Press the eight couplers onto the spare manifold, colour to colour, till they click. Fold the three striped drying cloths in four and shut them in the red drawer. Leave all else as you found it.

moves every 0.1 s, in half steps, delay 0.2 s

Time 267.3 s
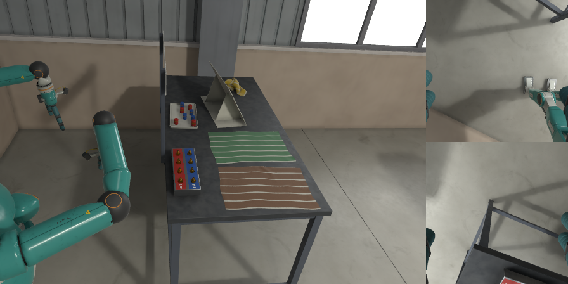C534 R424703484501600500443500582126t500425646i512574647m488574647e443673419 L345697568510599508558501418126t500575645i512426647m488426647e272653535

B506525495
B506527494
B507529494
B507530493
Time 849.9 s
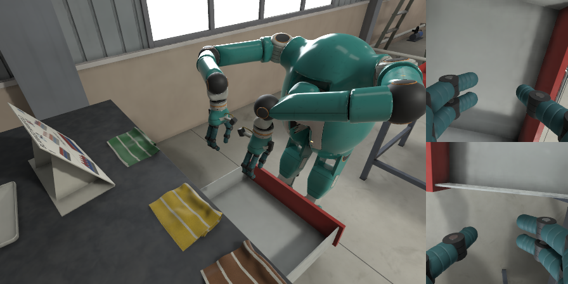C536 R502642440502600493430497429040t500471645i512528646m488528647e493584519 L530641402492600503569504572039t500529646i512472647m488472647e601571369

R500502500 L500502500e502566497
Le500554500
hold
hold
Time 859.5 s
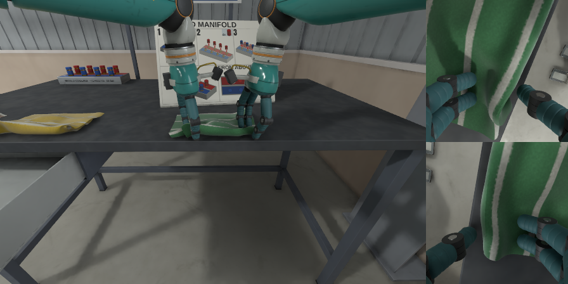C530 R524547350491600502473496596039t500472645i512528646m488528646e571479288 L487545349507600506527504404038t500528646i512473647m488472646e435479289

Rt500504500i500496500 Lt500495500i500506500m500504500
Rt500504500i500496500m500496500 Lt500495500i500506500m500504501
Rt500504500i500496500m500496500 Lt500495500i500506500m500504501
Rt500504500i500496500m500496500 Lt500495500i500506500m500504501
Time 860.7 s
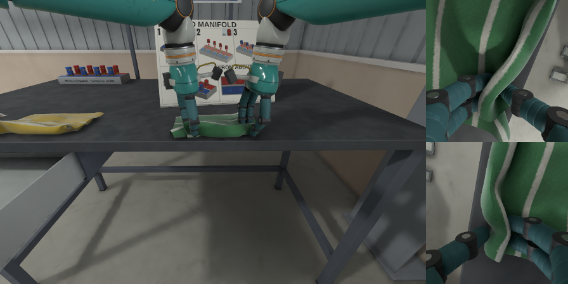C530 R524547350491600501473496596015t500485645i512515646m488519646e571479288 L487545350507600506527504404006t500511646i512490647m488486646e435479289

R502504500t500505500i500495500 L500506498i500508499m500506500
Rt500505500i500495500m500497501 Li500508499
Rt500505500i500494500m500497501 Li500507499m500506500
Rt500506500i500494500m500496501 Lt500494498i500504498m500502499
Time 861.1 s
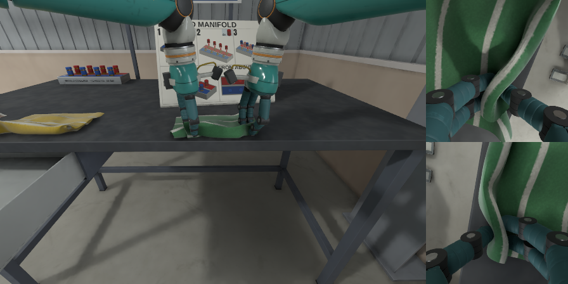C530 R524547350491600501473496596007t500489646i512511647m488516646e571479288 L487545349508600506527504404004t500512647i512493648m488489647e435479289

R500506500t500506499i500493499m500495500 Lt500490496i500507496m500505497
Rt500502499i500496499m500494500 Lt500488495i500507496m500505497
Rt500503498i500496498m500499499 Lt500489496m500505498
Rt500507497i500493497m500497499
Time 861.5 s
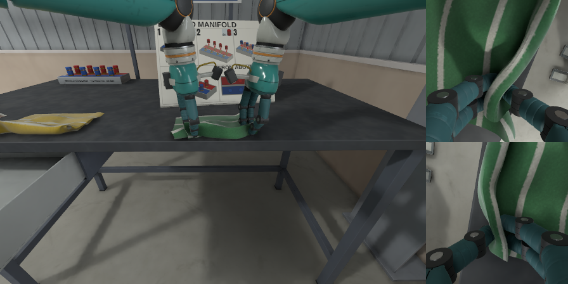C530 R524546350491600502473496596003t500491647i512509648m488514647e570479288 L487545349508600506527504404001t500512646i512495647m488491646e435479289

Rt500511495i500491496m500495497
Rt500511496m500494498 Li500508497
Rt500513495i500489496m500492498 Lt500488495i500510496m500506498
Rt500521489i500483492m500486495 Lt500479489i500517492m500513494
Rt500529482i500475487m500479490 Lt500470482i500524487m500520490
Rt500530480i500474486m500478489 Lt500470481i500525486m500521489
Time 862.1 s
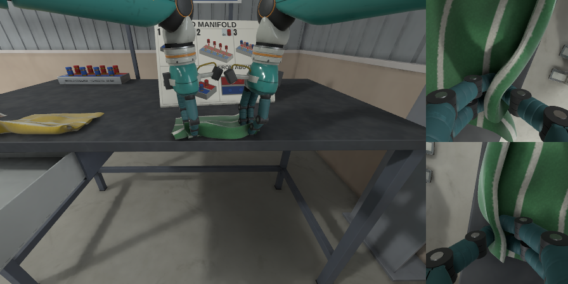C530 R524546350491600501473496596001t500492646i512508648m488513646e570479288 L487545349508600506527504404000t500510646i512495647m488492646e435479289

Rt500529481 Lm500520490
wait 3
R502498498 L498494502
R502486500 L498484502
R500472502 L500472504
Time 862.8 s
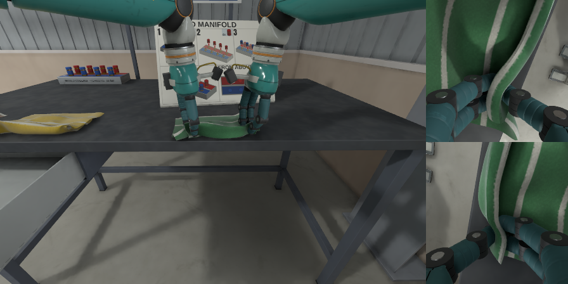C530 R524546350490600501473496596000t500493646i512508648m488511646e571479288 L487545349508600506527504404000t500510646i512495647m488493645e434479289

R498460500 L500462504500498500500
R500458500 L500458504
R500458502498498500500 L500460504
R500458506 L502460506
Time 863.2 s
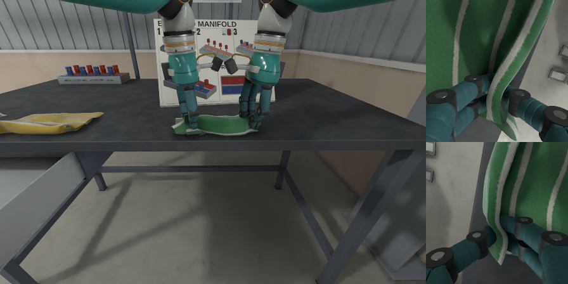C530 R524539350491600501473496596000t500494645i512508648m488511645e571475288 L487538350508600506528504404000t500509645i512495647m488493645e434475289

R500458506 L500458506
R500458504 L500458506
R500458504 L500458506
R500460504 L500460506
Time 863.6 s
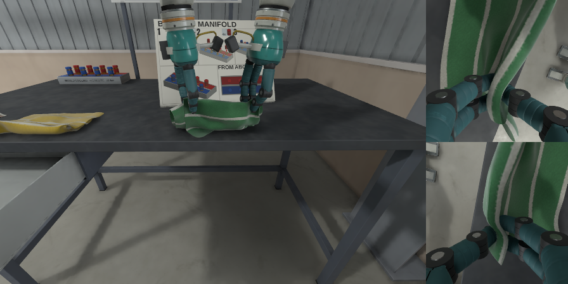C530 R524530351491600500472497596000t500494645i512508648m488511645e570470288 L487529351508600506528504404000t500509645i512495647m488493645e435470290

R500460504 L500458506
R500458500 L500458502
R500458498 L500458500
R498458496e502472498 L498458498
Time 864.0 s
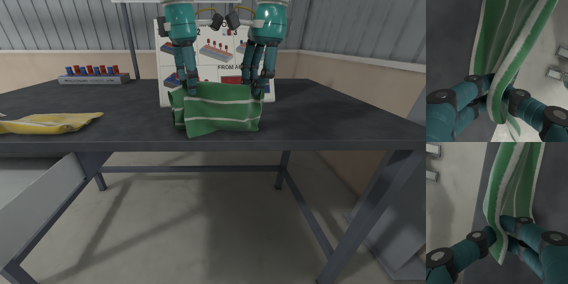C530 R524521352491600500473497596000t500494645i512508648m488511645e570466289 L487520352508600506528504404000t500509645i512495647m488493645e436465290

R498458494 L498458496
R498458494 L498458496
R500460494 L500460496
R500466496 L500466498
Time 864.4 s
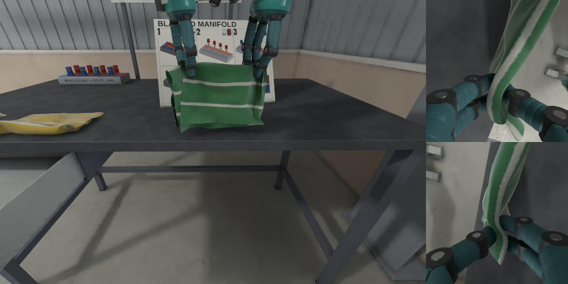C530 R523511351491600501473497596000t500494645i512508648m488511645e570460289 L487510351508600506528504404000t500509645i512495647m488493645e436460290

R500476498 L498478498
R498490498 L498488500
R500498500
hold
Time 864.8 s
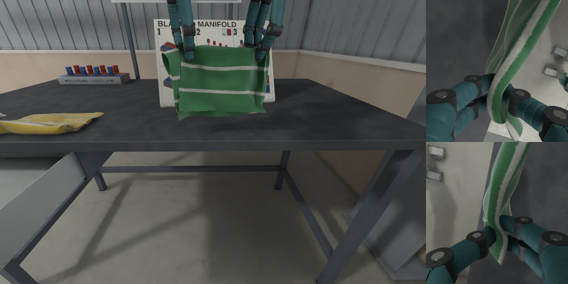C530 R523505350491600500473497596000t500494645i512508648m488511645e570457288 L486504351508600506528504404000t500509645i512495647m488493645e436457290

hold
hold
L500502498
hold
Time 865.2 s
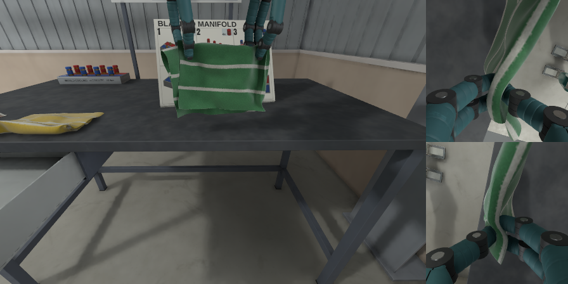C530 R523504350491600500473497596000t500494645i512508648m488511645e570457288 L486503351508600506528503404000t500509645i512495647m488493645e436457290

R498502500
hold
hold
hold
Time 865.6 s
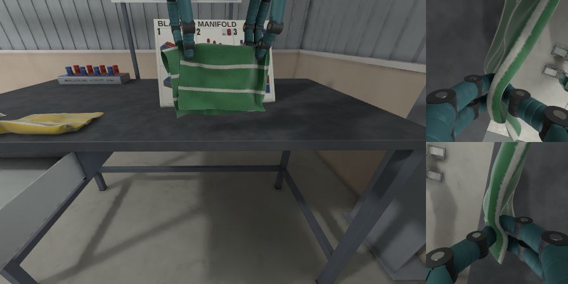C530 R523505350491600500473497596000t500494645i512508648m488511645e570457288 L487503351508600506528503404000t500509645i512495647m488493645e436457290

hold
hold
hold
hold
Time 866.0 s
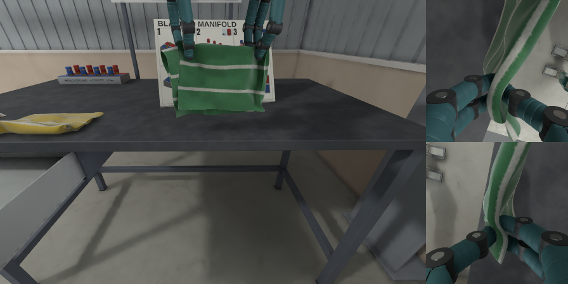C530 R523505350491600500473497596000t500494645i512508648m488511645e570457288 L486503351508600506528503404000t500509645i512495647m488493645e436457290

hold
hold
hold
hold
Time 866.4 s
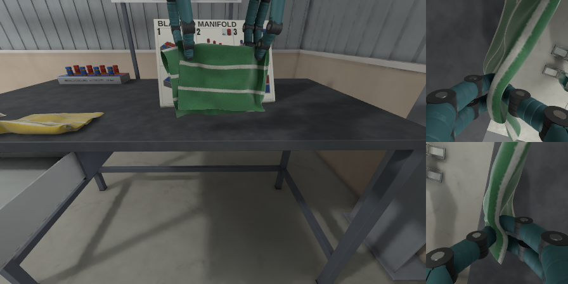C530 R523505350491600500473497596000t500494645i512508648m488511645e570457288 L486503351508600506528503404000t500509645i512495647m488493645e436457290

hold
hold
hold
R500500498 L500500498
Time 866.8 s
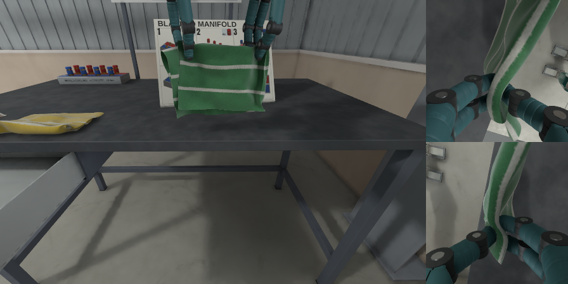C530 R523505350491600500473497596000t500494645i512508648m488511645e570457288 L487504351508600506528503404000t500509645i512495647m488493645e436457290

R500502486 L498500488
R498502472 L496502472
R498502456 L496504454500502502500
R496502442 L496504442
R496504436500500500500e548500486 L494504438
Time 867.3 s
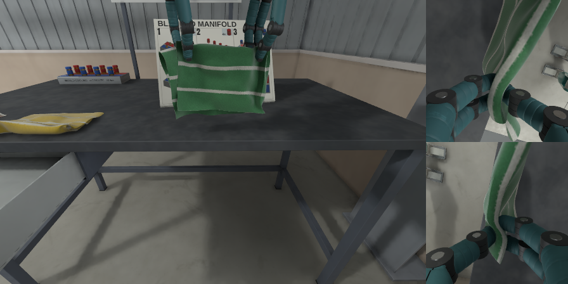C530 R523505346491600500473497596000t500494645i512508648m488511645e575458287 L486504347507600506528504404000t500509645i512495647m488493645e430458289

R496504438 L494504436
R496504438500500500500 L494504436
R496508438 L494508436
R496504438500500500500 L496504438
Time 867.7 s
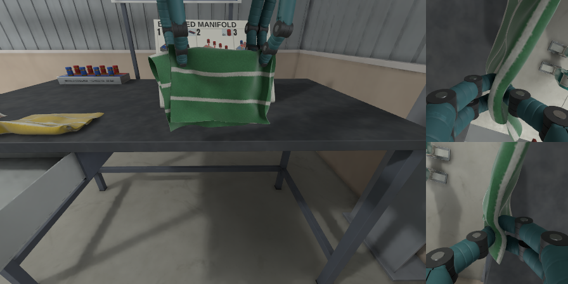C530 R521506332491600501473496596000t500494645i512508648m488511645e585459284 L485505333507600507528504404000t500509645i512495647m488493645e419459287

R496504438 L496504438
R496504438 L494504436
R496504440 L494504438
R496504450 L496504450
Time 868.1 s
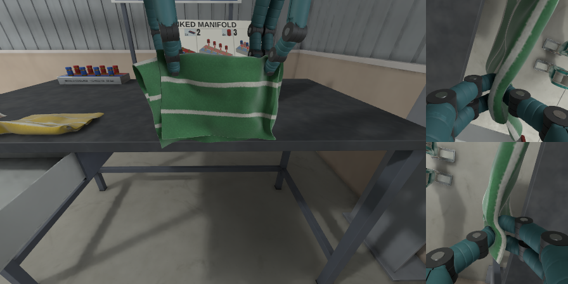C530 R520507319490600502473496596000t500494645i512508648m488511645e591460282 L484506319507600507528504404000t500509645i512495647m488493645e412459284

R498502464 L496504466
R500500482 L498502482
hold
hold
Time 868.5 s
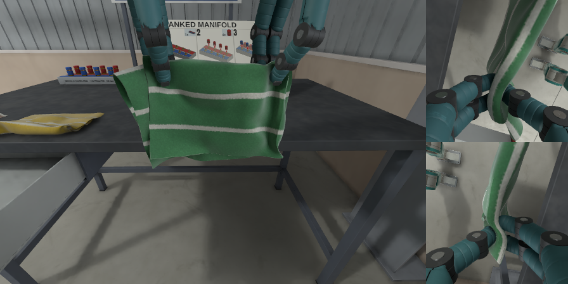C530 R519508309490600501473496596000t500494645i512508648m488511645e594461281 L483507310508600506528504404000t500509645i512495647m488493645e408460283

hold
hold
hold
hold
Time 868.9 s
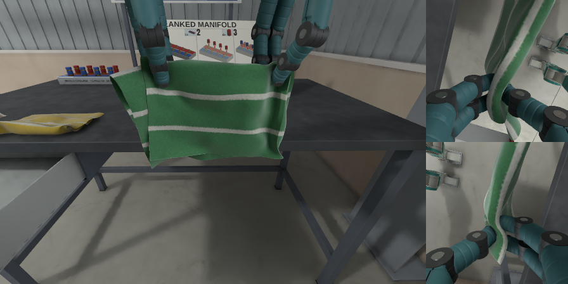C530 R519508309490600501473496596000t500494645i512508648m488511645e594461281 L483507310508600506528504404000t500509645i512495647m488493645e408460283

hold
B500501500
B500504500
B500507500
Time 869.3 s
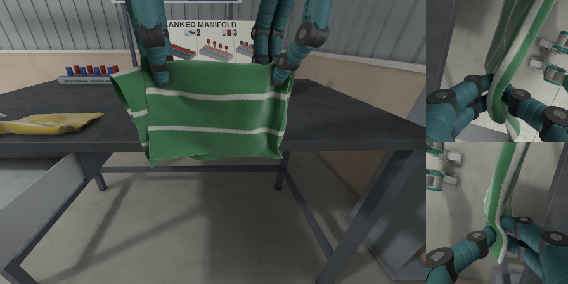C530 R519508309490600501473496596000t500494645i512508648m488511645e594461281 L483507310508600506528504404000t500509645i512495647m488493645e408460283

B500510500
B500512500
B500515500
B500518499
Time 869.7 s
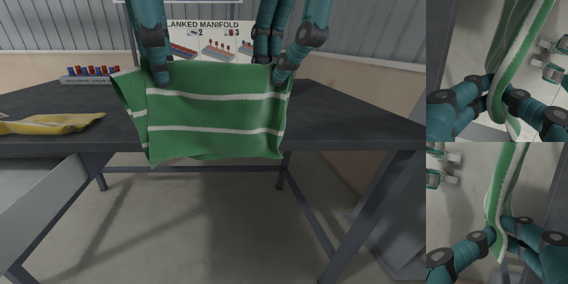C530 R520507310490600501472496596000t500494645i512508648m488511645e594460283 L484506310507600506528504404000t500509645i512495647m488493645e409459283

B500520499
B500523500
B500525500
B500527499
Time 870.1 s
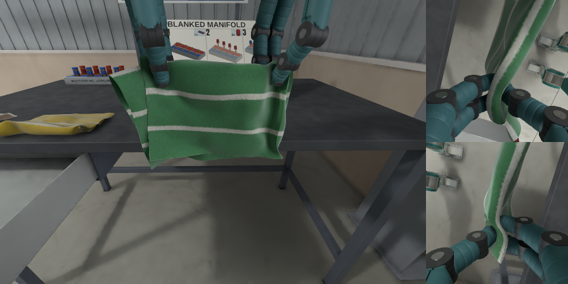C530 R517511308490600501473496596000t500494645i512508648m488511645e590463280 L481510309507600506527504404000t500509645i512495647m488493645e405462282

B500529499
B500532500
B500533500
B500535499
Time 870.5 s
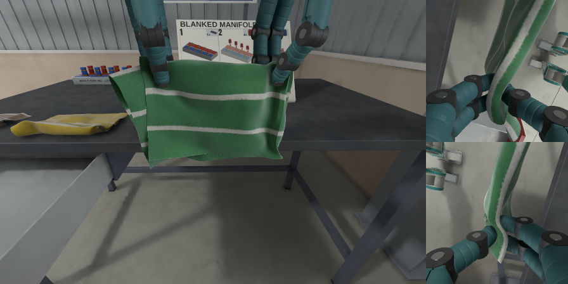C531 R519512308490600501473496596000t500494645i512508648m488511645e592465281 L483512309507600506527504404000t500509645i512495647m488493645e406464283

B500536499
B500537499
B500538499
B500539499
